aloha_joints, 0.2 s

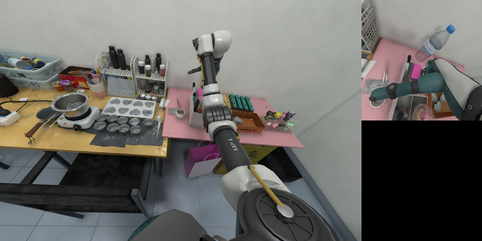R joints 75 38 67 8 -110 32, 565 -576 222, -6 20 -98, 52 -83 -20, 96, tips 95 -23 82, 20 42 63, 3 136 116, -12 104 122, -21 37 55. Torso joints 172. Base. Head -38 36. Camera 169 -58 543, 49 -49 -72, -60 -79 13
[1.315, 0.670, 1.163, 0.138, -1.914, 0.561, 1.00, 0.095, -0.023, 0.082, 0.020, 0.042, 0.063, 0.003, 0.136, 0.116, -0.012, 0.104, 0.122, -0.021, 0.037, 0.055, 0.172, 0.000, 0.000, 0.000, -0.661, 0.628]

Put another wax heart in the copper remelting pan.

[1.318, 0.662, 1.163, 0.127, -1.917, 0.560, 1.00, 0.095, -0.023, 0.083, 0.020, 0.041, 0.064, 0.004, 0.141, 0.112, -0.013, 0.099, 0.123, -0.021, 0.037, 0.055, 0.172, 0.000, -0.001, 0.000, -0.660, 0.628]
